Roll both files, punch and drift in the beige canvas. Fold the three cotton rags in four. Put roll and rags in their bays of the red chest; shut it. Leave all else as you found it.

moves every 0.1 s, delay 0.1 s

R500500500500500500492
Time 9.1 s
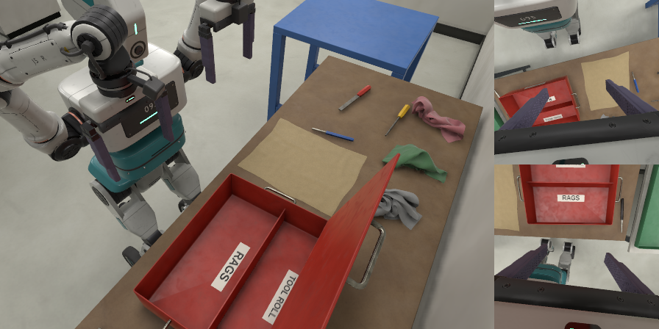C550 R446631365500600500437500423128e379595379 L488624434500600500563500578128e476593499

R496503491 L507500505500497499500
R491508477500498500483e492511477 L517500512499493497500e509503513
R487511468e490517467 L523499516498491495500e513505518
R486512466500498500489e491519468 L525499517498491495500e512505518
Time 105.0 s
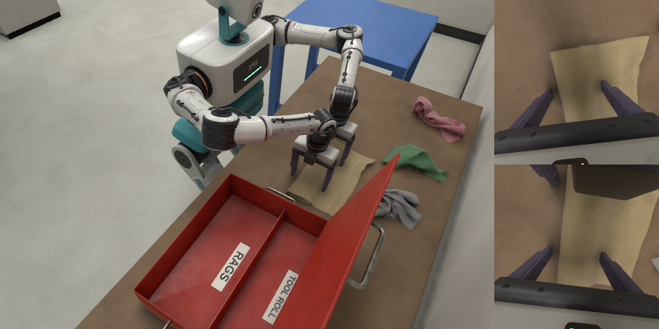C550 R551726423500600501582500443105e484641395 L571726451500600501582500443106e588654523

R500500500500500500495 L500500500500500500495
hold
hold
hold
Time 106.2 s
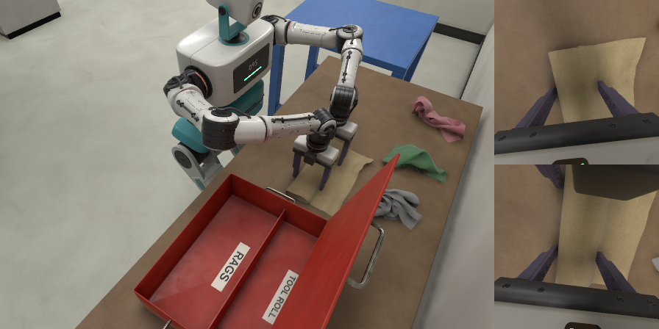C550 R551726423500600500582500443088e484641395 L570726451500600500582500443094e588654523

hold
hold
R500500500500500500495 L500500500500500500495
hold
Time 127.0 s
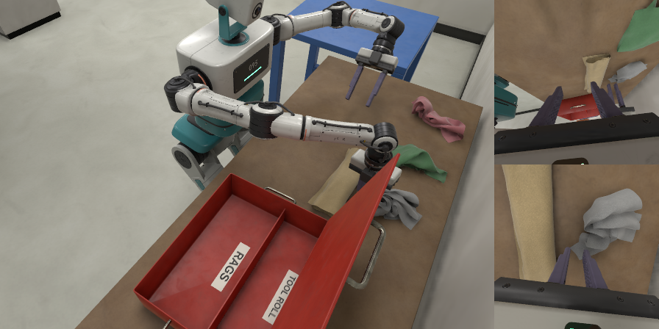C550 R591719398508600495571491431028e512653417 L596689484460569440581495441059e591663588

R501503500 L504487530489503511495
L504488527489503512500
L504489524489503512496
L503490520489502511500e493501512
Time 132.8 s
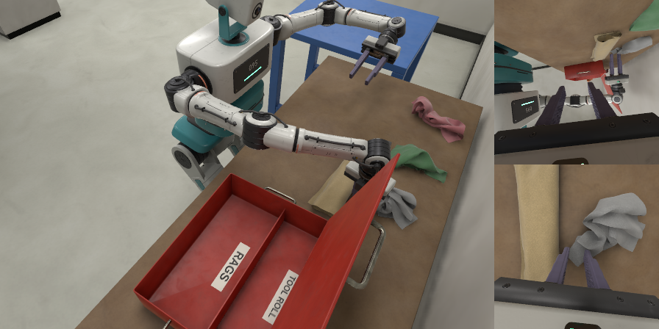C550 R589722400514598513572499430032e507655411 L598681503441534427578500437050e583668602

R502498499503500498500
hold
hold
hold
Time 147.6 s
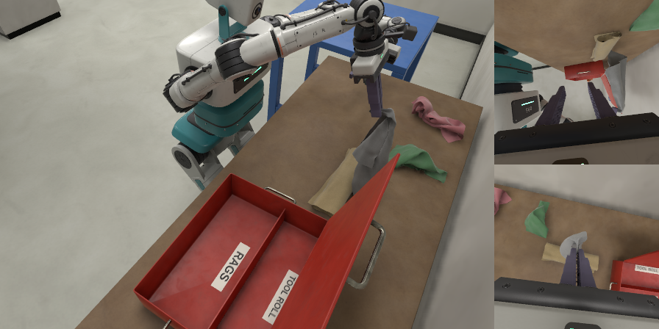C550 R584646420533593481449500414004e493612425 L598681503440534427577500437050e583668602

R486480532501504501500e495486518
R484480535500504501500e493485519
R483481537500503501500e494486519
R484483538501503501500e494488519
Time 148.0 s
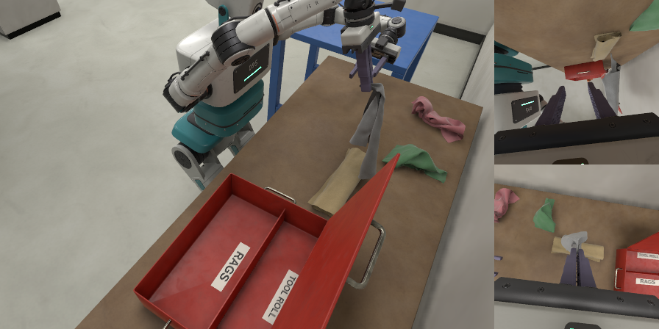C550 R578637435530593480444500417004e491606433 L598680503440534427577500437050e583668602

R483484537501504501500
R484485534501504501500
R486487531501504501500
R488489525501504501500
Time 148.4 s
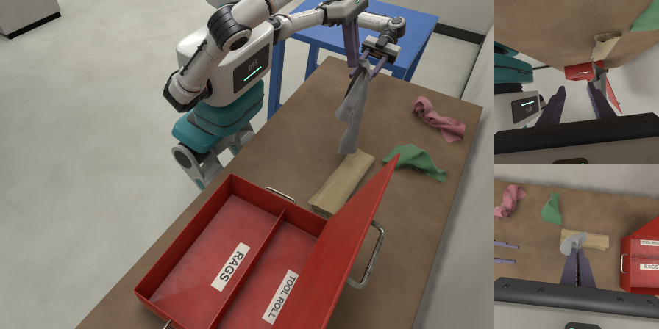C550 R571630451528594479440500420004e489601441 L598681503440534427577500437050e583668602

R491491520501504501500
R495495511
hold
hold
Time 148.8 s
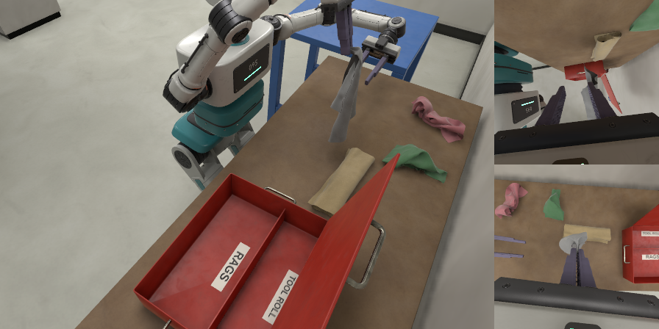C550 R567627458526594479436500423004e489600447 L598681503441534427578500437050e583668602

hold
hold
hold
hold
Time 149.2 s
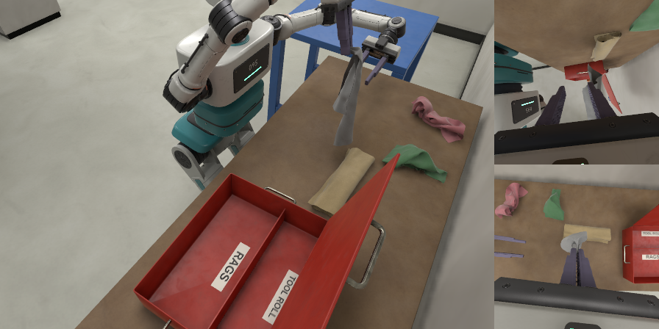C550 R567627458526594479437500423004e489600447 L598681503441534427578500437050e583668602

hold
hold
hold
hold
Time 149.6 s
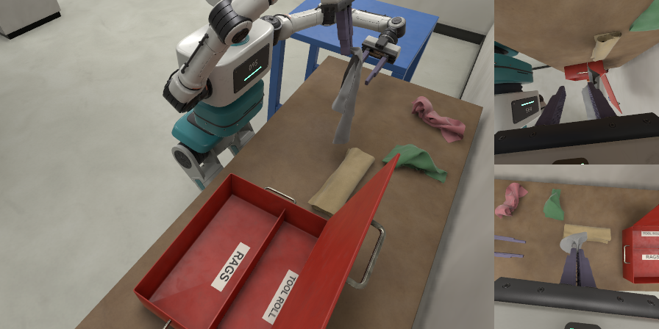C550 R567627458526594479437500423004e489600447 L598681503441534427578500437050e583668602

hold
hold
hold
hold
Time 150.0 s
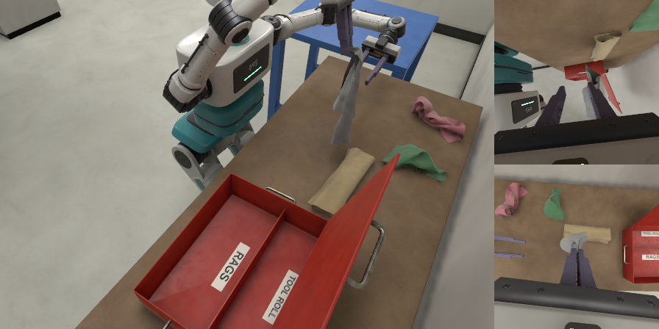C550 R567627458526594479437500423004e489600447 L598681503441534427578500437050e583668602

hold
hold
hold
hold
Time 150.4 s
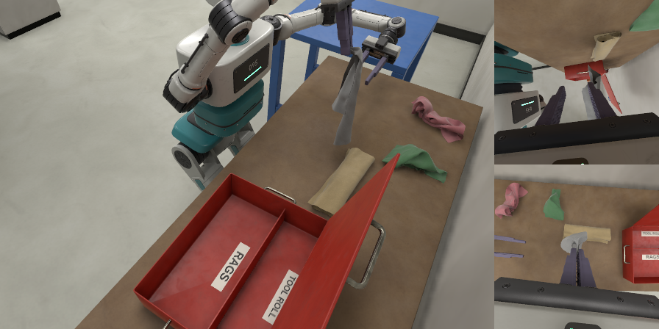C550 R567627458526594479437500423004e489600447 L598681503441534427578500437050e583668602

hold
hold
hold
hold
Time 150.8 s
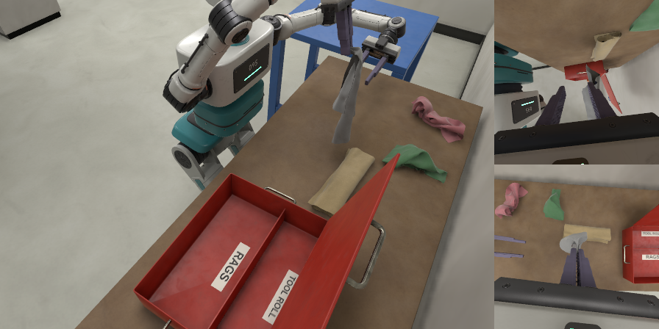C550 R567627458526594479437500423004e489600447 L598681503441534427578500437050e583668602

hold
hold
hold
hold
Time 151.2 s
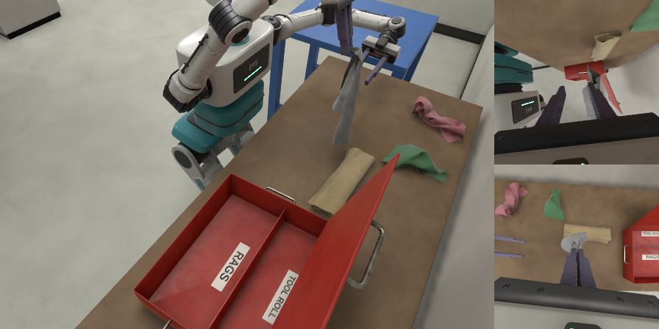C550 R567627458526594479437500423004e489600447 L598681503441534427578500437050e583668602

hold
hold
hold
hold
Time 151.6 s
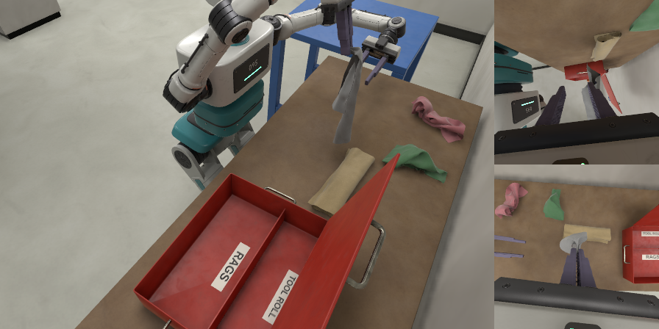C550 R567627458526594479437500423004e489600447 L598681503441534427578500437050e583668602

hold
hold
hold
hold
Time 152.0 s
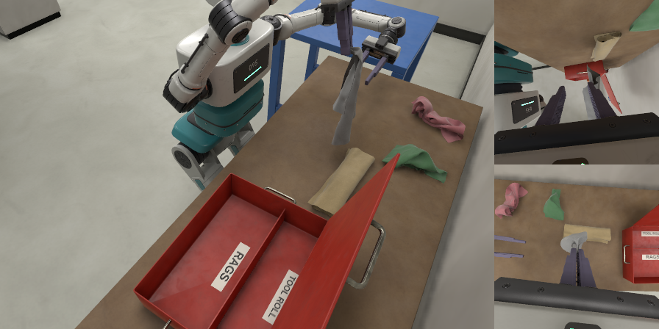C550 R567627458526594479437500423004e489600447 L598681503441534427578500437050e583668602

hold
hold
hold
hold
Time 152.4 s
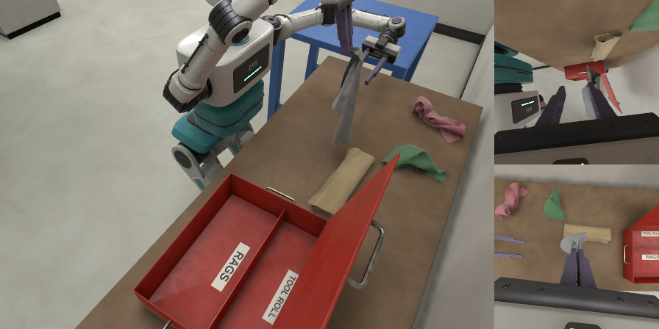C550 R567627458526594479437500423004e489600447 L598681503441534427578500437050e583668602

hold
hold
hold
hold
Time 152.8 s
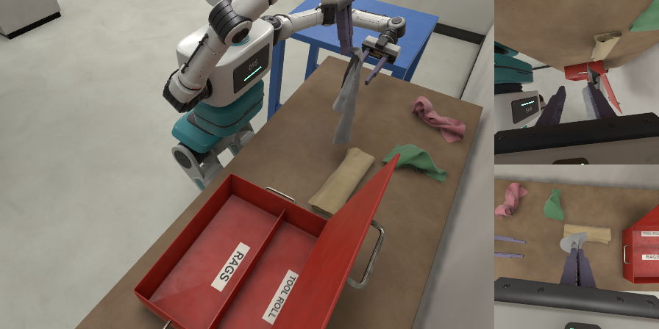C550 R567627458526594479437500423004e489600447 L598681503441534427578500437050e583668602

hold
hold
hold
hold
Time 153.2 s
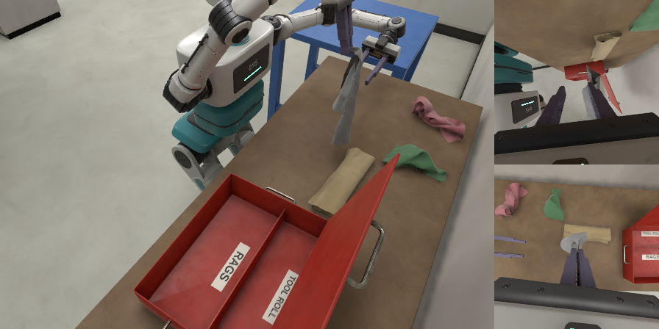C550 R567627458526594479437500423004e489600447 L598681503441534427578500437050e583668602

hold
hold
hold
hold
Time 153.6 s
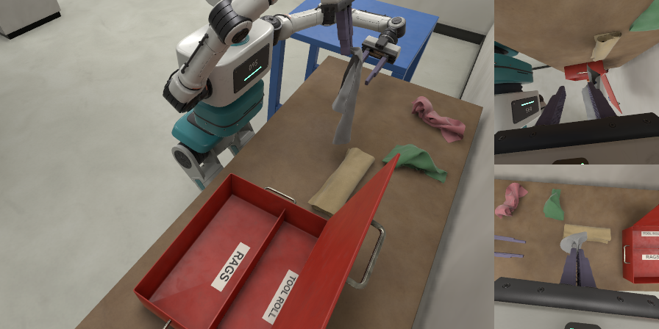C550 R567627458526594479437500423004e489600447 L598681503441534427578500437050e583668602

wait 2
R499500500503507498500 L500500500500500500503
R499500500507513497500 L500499500500500500505
R499500500508515498500
R500500500509515498500e499500500 L500499499500500500506
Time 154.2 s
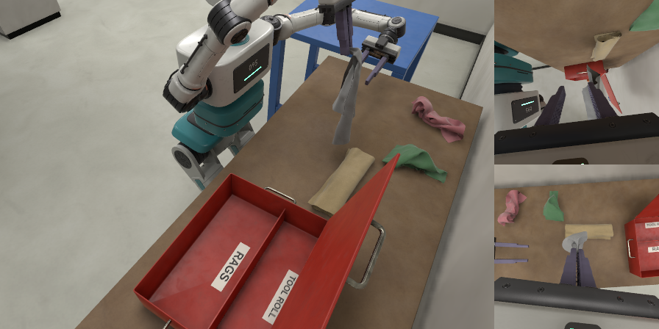C550 R567627458526595482428507431004e488600446 L598680503441534427578500437055e583668602

R500500501509515497500 L499499499
R499500500508515497500 L499499499499500500503
R499500499508515498500
R500500500509515498500 L500499500
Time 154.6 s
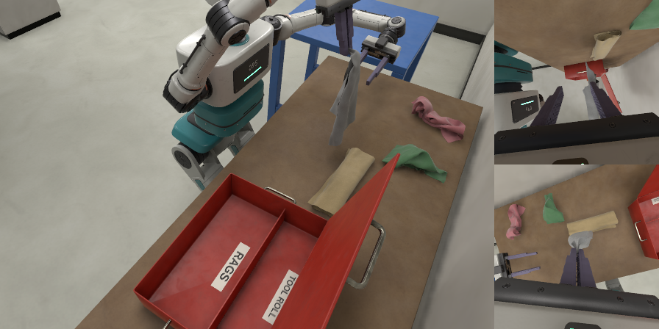C550 R567627458526596488414517451004e487600445 L598680503440534427577500437060e583668602

R500500500509515497500 L500498500
R500500500508514497500 L499498499500500500505
R500499500508514497500 L499499499
R500500500509515498500e492497494 L499499499
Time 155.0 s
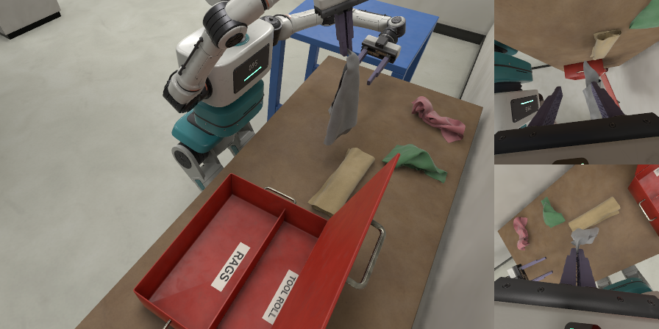C550 R567627458528596494407526474004e486600442 L598679502441534427578500437065e583668602

R499500499509515498500
R499500500509514497500 L499499499500500501505
R499500501512511498500e495504483 L499499499
R499499501515508499500 L500498499
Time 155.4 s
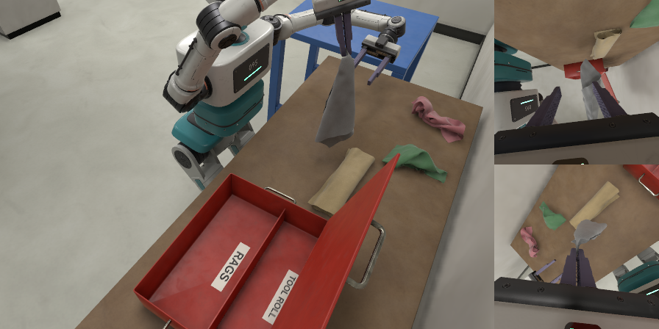C550 R567627458531595500405531497004e482599438 L597679502440533427578500437070e583668602

R499500501517507498500 L500498499499500500500
R498501502517506498500e494511470 L499498500499500500505
R498501502517506498500 L499499500
R499501501517506499500e495516469 L500499499
